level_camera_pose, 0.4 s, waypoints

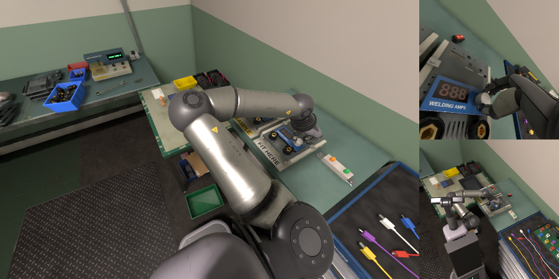R 337 429 303, 0 100 1, 100 0 -3, 19, tips 12 22 104, 20 54 105, 5 54 105, -9 36 47. Base. Head -26 54. Camera 504, 0 81 59, 100 0 0
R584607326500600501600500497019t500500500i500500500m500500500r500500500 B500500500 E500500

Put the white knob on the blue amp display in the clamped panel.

R584609326501600500600499497003t503519494i499491497m500491496r500500501
